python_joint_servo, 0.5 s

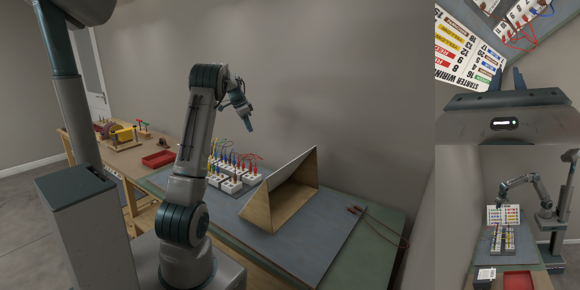R joints -21 28 9 76 -25 68 76, 627 205 306, 31 -20 -93, 63 77 4, 24. Torso joints 488. Base. Camera -218 -409 629, 67 65 -36, 69 -72 -4
arm.servo_j([-0.365, 0.482, 0.153, 1.328, -0.435, 1.181, 1.323])
arm.gripper.move(0.024)
torso.move(0.488)
base.move(0.000, 0.000, 0.000)

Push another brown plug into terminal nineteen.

arm.servo_j([-0.141, 0.455, 0.144, 1.236, -0.174, 1.351, 1.295])
arm.gripper.move(0.027)
